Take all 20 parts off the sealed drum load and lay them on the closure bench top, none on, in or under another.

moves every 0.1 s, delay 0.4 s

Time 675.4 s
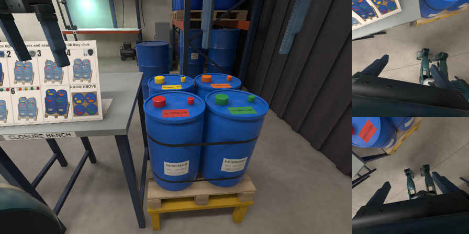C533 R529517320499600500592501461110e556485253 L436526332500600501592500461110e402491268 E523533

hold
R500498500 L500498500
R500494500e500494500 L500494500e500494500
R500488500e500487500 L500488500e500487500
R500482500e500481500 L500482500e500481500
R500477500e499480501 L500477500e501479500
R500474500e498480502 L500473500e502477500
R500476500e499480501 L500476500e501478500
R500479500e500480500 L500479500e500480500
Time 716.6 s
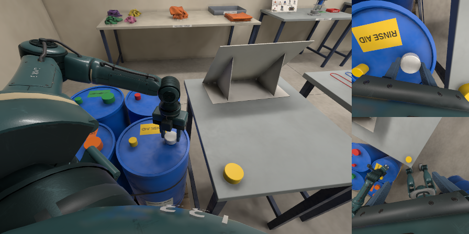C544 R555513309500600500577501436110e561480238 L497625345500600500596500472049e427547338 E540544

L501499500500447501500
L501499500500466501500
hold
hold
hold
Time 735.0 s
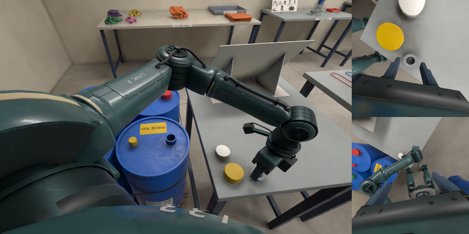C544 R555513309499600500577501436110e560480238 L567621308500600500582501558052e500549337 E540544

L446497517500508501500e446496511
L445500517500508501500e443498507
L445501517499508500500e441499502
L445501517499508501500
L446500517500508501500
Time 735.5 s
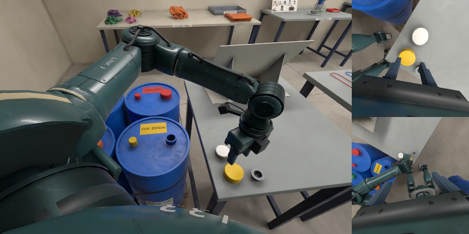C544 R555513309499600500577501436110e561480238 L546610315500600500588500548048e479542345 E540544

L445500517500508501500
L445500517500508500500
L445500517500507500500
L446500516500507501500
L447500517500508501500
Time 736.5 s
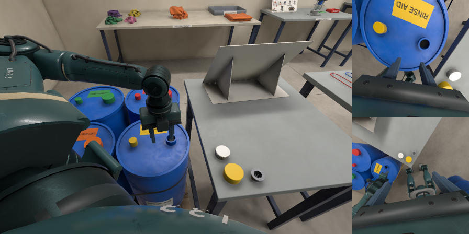C544 R555514309499600500577501436110e561480237 L488611333500600500598500522048e414545330 E540544

L482517506
L493515502
L498508500
hold
hold
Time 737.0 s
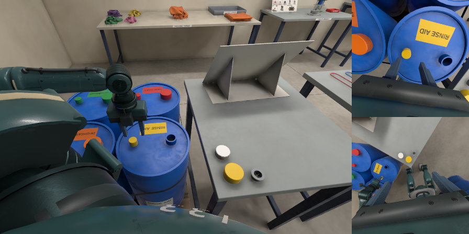C544 R555513309499600500577501436110e561480238 L464615340500600500600500510048e397548310 E540544

hold
L500509500
L499517500
L498519500500500499500
L499516500500500499460
L500510500500500500460
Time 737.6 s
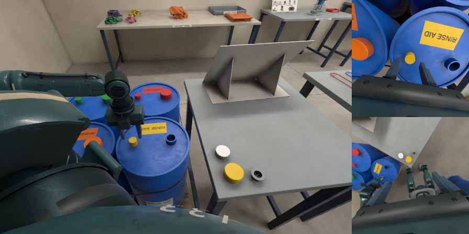C544 R555513309499600500577501436110e561480238 L462619340499600500600501509048e396547310 E540544

L501504500500500500460
L500501500501500500461
L500500500
L500500500500500500500
hold
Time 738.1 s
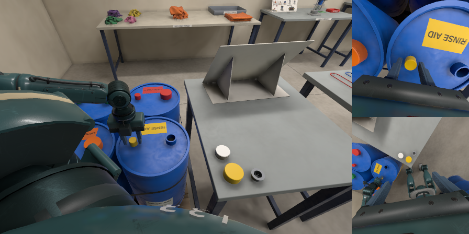C544 R555513309500600500577501436110e561480238 L462627340500600500600500509039e397547312 E540544

hold
hold
L500496500
L500490500
L501483500
L503477499
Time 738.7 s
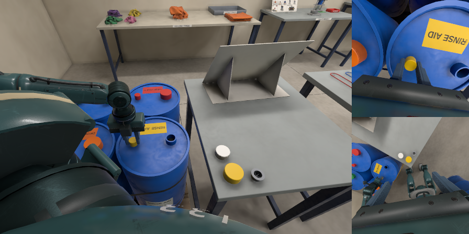C544 R555513309500600500577501436110e561480238 L462627340500600500600500509029e397547312 E540544

L516472497
L531471495
L544478493
L552487490
L555494489
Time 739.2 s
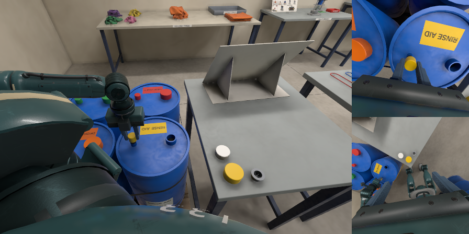C544 R555513309500600500577501436110e561480238 L463618340500600500600500509029e396547310 E540544

Re500500501 L556498489e552491542
L556500490e555489537
L557500491
L556500490
L556500489
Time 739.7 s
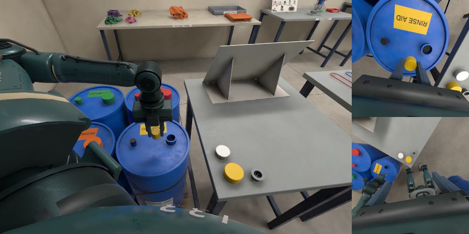C544 R555513309500600500577501436110e561480238 L488610335499600500600501509029e412545328 E540544

L556500489
L556500490
L557501490e559499504
Re501500500 L556502490e559499499
L556506490e557502494
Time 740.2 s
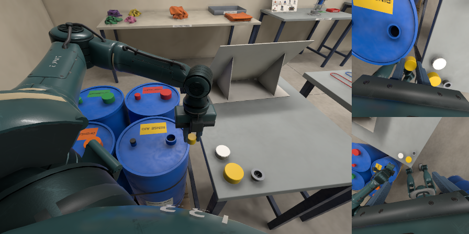C544 R555513309500600500577501436110e561480238 L515610331499600500600501509029e443541344 E540544

L554512490
L546521492
L533529495
L518531497
L506528500
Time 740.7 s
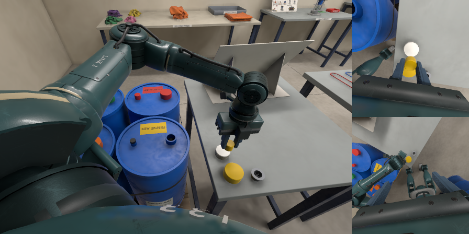C544 R555513309500600500577501436110e561480238 L548611325499600500600501509029e475541345 E540544

L500521501
L499514501
hold
L500502500
hold
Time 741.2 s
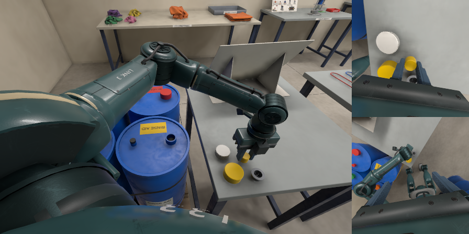C544 R555513309500600500577501436110e561480238 L560625323500600500600500509029e491549341 E540544

hold
L500502500500500500512
hold
hold
hold
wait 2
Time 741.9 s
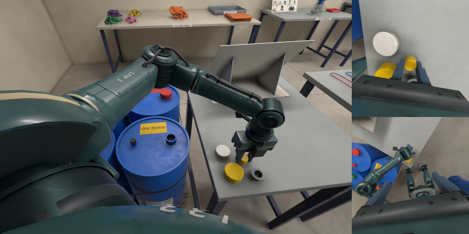C544 R555513309500600500577501436110e561480238 L560628323500600500600500509030e491551341 E540544

L500491501
L499481501e497487502
L493469502e490479505
L483464503
L469469506
L456479508
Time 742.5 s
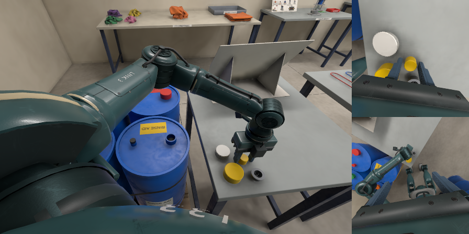C544 R555513309499600500577501436110e561480238 L560628323500600500600500509041e491551341 E540544

L449488509
L447493510
L446498510e445497502
L446500510e444497498
L447501509e444499494
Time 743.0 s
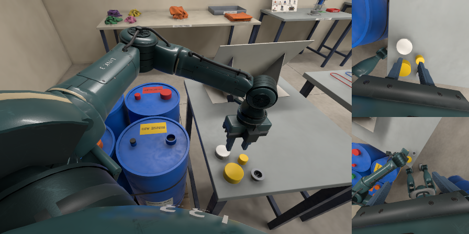C544 R555513309499600500577501436110e561480238 L548612325500600500600499509041e477542345 E540544

Re499500500 L446501510
L446501510
L447500510
L447499509
L446500509
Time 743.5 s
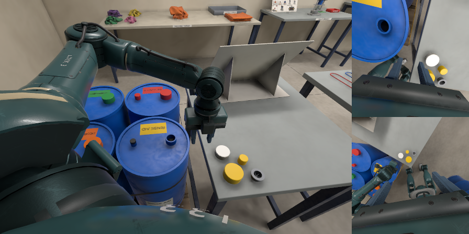C544 R555514309499600500577501436110e561480237 L520611330501600500600499509041e448541345 E540544

L447501510
L447502510
L449504509
L452508509
L461514508e477506467
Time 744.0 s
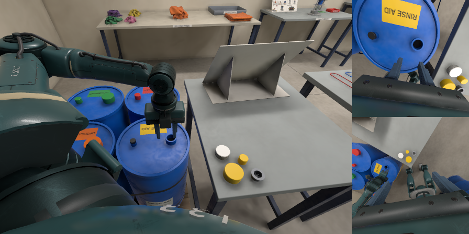C544 R555513309499600500577501436110e561480238 L494610334501600500600499509041e417544332 E540544

L472519506
L486518503
L494514501
L499507500
hold
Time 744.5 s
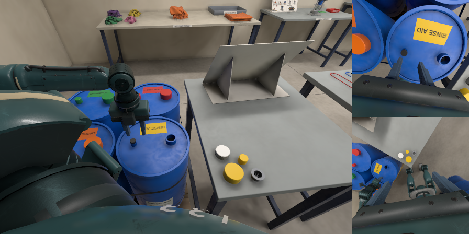C544 R555513309499600500577501436110e561480238 L466614340500600500600500509041e397547312 E540544

L500500500
hold
L500501500
L500506500
L500512500
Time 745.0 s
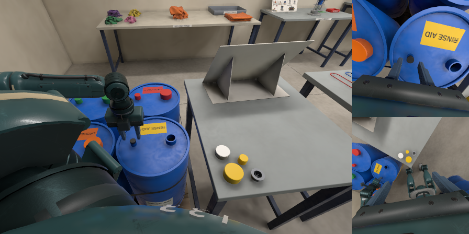C544 R555513309499600500577501436110e561480238 L462620340500600500600500509041e396548309 E540544

L500513500
L500510501500500500460
L500506500
hold
L500501500
hold
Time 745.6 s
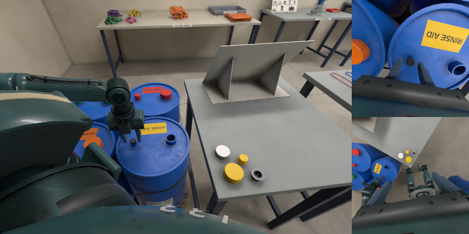C544 R555513309500600500577501436110e561480238 L462624340500600500600500509041e397547311 E540544

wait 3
L501497500
L501493500
L501488500
L501486500
L507478501
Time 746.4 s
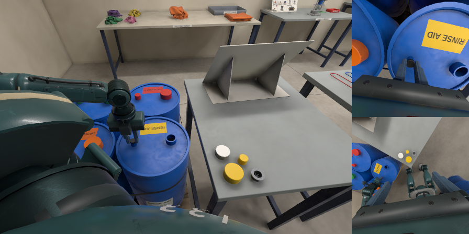C544 R555513309500600500577501436110e561480238 L462625340500600500600500509020e397547311 E540544

L516472501
L532473502
L544479502
L551487503
L553493503
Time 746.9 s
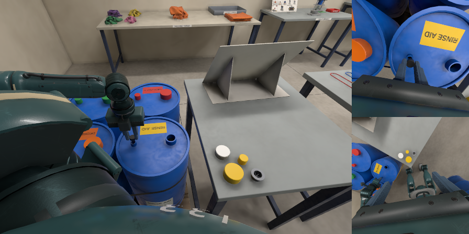C544 R555513309500600500577501436110e561480238 L463619340500600500600500509020e396547310 E540544

L554497503e549490538
L554499503e552491534
L554500503e552491528
L554501502
L555501503
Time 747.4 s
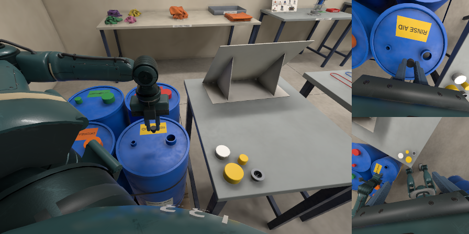C544 R555513309500600500577501436110e561480238 L485609342499600500600501509020e413544329 E540544

L554503503
L553507503
L550513502
L541523502
L529530502
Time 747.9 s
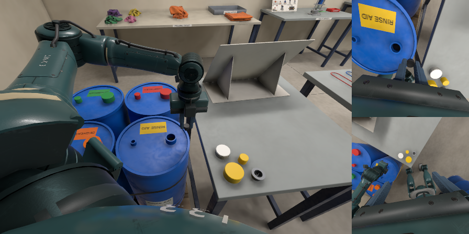C544 R555512309500600500577501436110e560480238 L514608343499600500600501509020e441540343 E540544

L515530502
L504526501e509510499
Re501497499 L499519500e503505500
L499512500
L499506500
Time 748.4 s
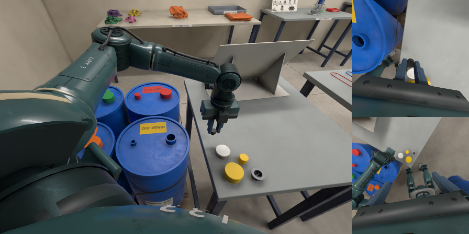C544 R555513309500600500577501436110e560480238 L536615344499600500600501509020e465544347 E540544

hold
hold
L500501501500500500513
hold
hold
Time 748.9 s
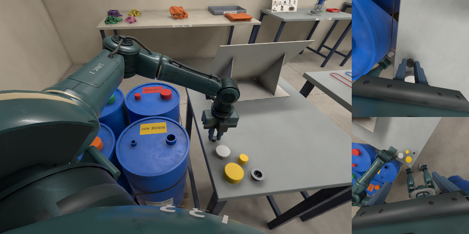C544 R555513309499600500577501436110e561480238 L539626345500600500600500509020e468548346 E540544

hold
hold
hold
L500491500
L498482500
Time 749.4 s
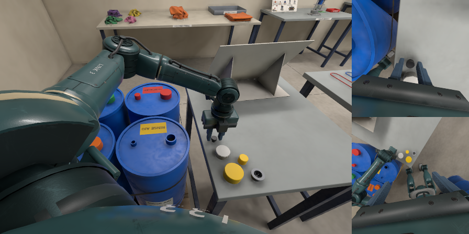C544 R555513309499600500577501436110e561480238 L539626345500600500600500509033e468548346 E540544

L490472499
L479467498
L465472498
L454482497500500500540
L448491496500500500540
L446495496500500501540e446497488
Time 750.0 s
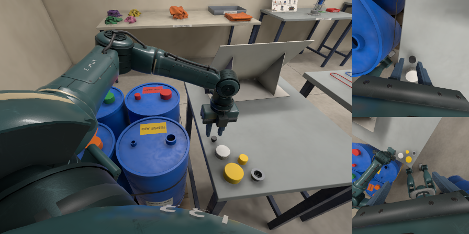C544 R555513309499600500577501436110e561480238 L537620345500600500600500509033e465545346 E540544

L446498496499500501534e447499484
L447500496e448502480
Re500499500 L447501496
L446501496
L446500496
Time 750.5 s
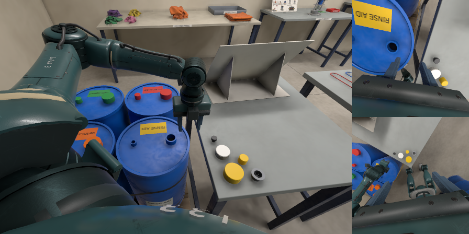C544 R555513309499600500577501436110e561480238 L514610343500600501600499509052e440541343 E540544

L447499497
L447500496
L447500496
L447500497e465511448
L447500497
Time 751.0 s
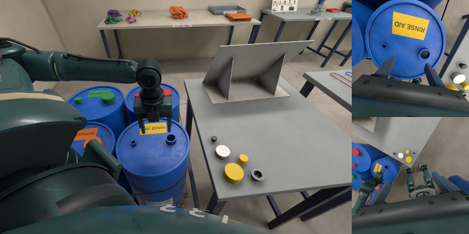C544 R555513309499600500577501436110e561480238 L483610340501600500600499509077e412544328 E540544

L447501496
L447501496
L448502497e486504451
L451505497e491503457
L459510497e495502467
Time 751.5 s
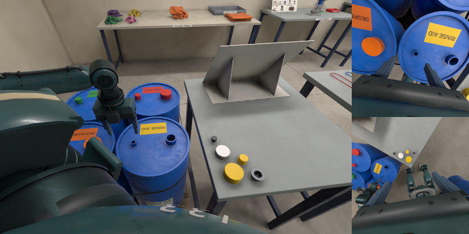C544 R555513309499600500577501436110e561480238 L454610338501600500600500509077e392549302 E540544

L470515498e497500478
L483516499e499500490
L493513500e499500496
L499507500
L500502500
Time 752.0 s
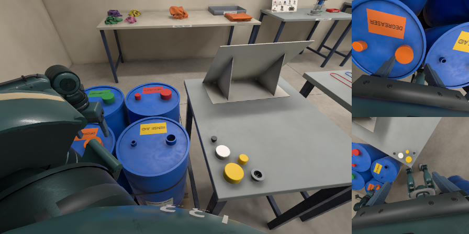C544 R555513309499600500577501436110e561480238 L430614336500600500600500509077e385551278 E540544

hold
hold
L500510500
L499520500
L499522501
L500517501501500499460e501504502
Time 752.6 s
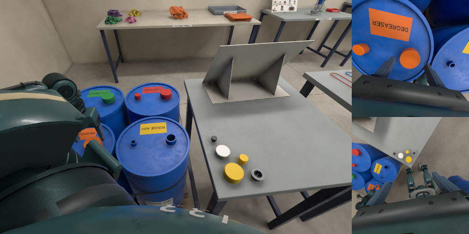C544 R555513309499600500577501436110e561480238 L426618336500600500600500509077e385551275 E540544

L501510500501500500460e500503500
L500505500500500500460e500503500
L500501500500500500460e500501500
L501500501500500499490
L501500501500500499490
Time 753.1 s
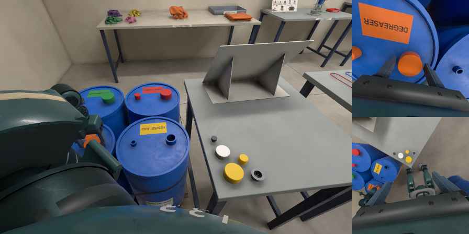C544 R555513309500600500577501436110e561480238 L426626336500600500600500509073e385552277 E540544

L501500501500500500490
hold
hold
L501496501
L500491500
L500484500
